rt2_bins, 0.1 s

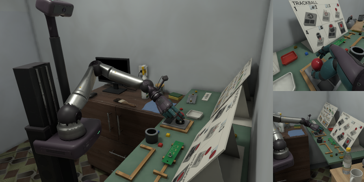R 595 151 58, 70 8 -71, 25 -96 14, 53, tips 15 14 124, 24 82 125, 7 81 125, -10 40 66, -21 39 59. Base. Camera 630 -694 501, -27 90 -34, 96 27 -6

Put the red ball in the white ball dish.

0 128 128 128 128 128 128 107 128 128 128 128 128 128 128 128 128 128 128 128 128 128 128 128 128 128
